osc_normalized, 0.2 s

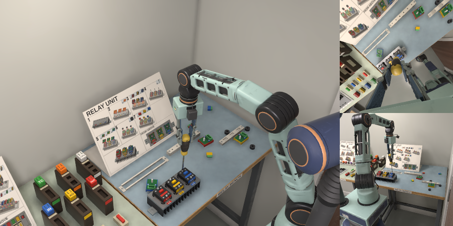R 501 94 267, -3 2 -100, -33 -94 -1, 31. Base. Camera -337 883 1382, 58 -49 -65, -62 -78 4

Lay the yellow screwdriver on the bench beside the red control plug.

[0.003, 0.001, 0.050, 0.004, 0.004, 0.067, 0.68, 0.000, 0.000, 0.000]
